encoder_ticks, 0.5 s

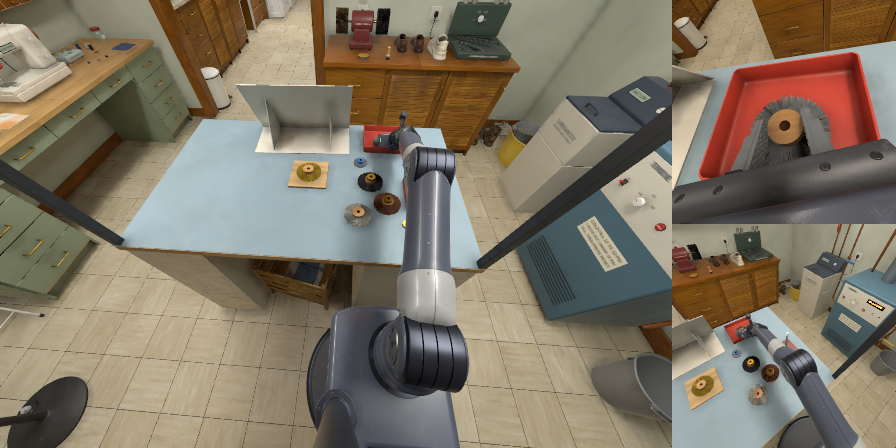R joints 4 78 30 43 24 129, 895 1 876, 79 22 -57, 26 -97 -1, 40. Torso joints 478. Base. Head 4 56. Camera 13 158 1492, 56 4 -83, 7 -100 0
2095,2934,2394,2535,2319,3518,40,478,0,0,2048,2092,2685

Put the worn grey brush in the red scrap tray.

2095,2934,2395,2534,2319,3519,56,478,0,0,2048,2092,2684
